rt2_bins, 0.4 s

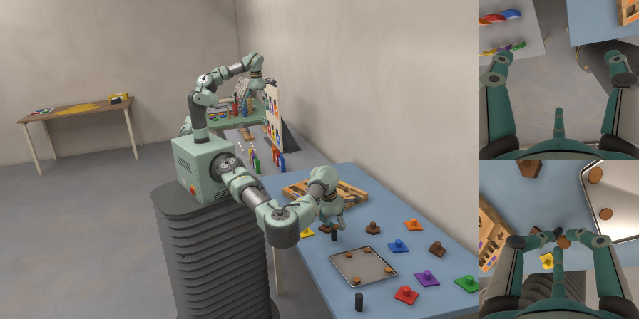R 330 -446 915, 34 10 -94, -90 -26 -35, 23, tips 0 -18 145, 18 9 146, -18 9 146. L 503 316 1215, 0 0 -100, 0 -100 0, 142, tips 0 82 147, 71 -41 147, -71 -41 147. Base. Camera -463 -1268 1648, 42 83 -37, 86 -49 -11

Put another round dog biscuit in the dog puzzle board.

0 173 191 128 127 127 115 239 128 128 128 128 128 128 128 128 128 128 128 128 128 128 128 0 128 128 128 128 128 128 128 128 128 128 128 128
